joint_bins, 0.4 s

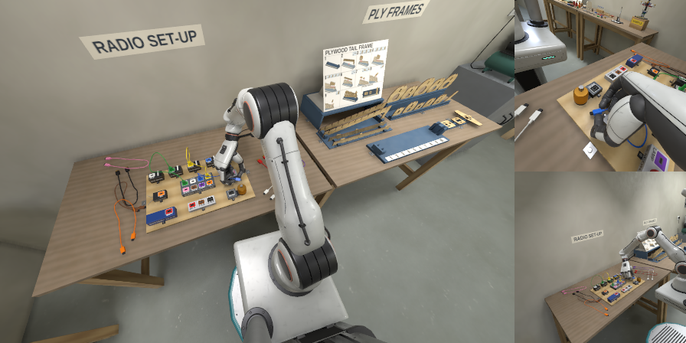R joints -7 40 92 -124 -102 95, 475 122 16, -33 -22 -92, -53 85 -2, 6, tips 25 47 155, 25 86 157, 9 62 105, -14 57 94, -30 56 85. Torso joints 508. Base. Camera 13 139 715, 57 -15 -81, -25 -97 0

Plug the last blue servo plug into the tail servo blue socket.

109 123 129 94 134 124 9 128 128 128 128 128 128 128 128 128 128 128 128 128 128 128 128 128 128 128
